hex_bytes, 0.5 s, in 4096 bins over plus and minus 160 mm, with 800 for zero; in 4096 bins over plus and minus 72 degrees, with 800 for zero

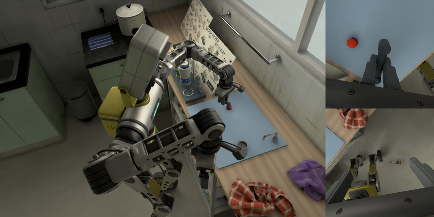R 55 679 368, 0 100 0, -26 0 -96, 110. L 218 1009 936, 0 100 0, -74 0 -67, 13. Base. Camera 1158, -9 74 67, 99 12 0

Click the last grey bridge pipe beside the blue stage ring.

80080080080080080000031A50763E7F98005BEFF2800800800
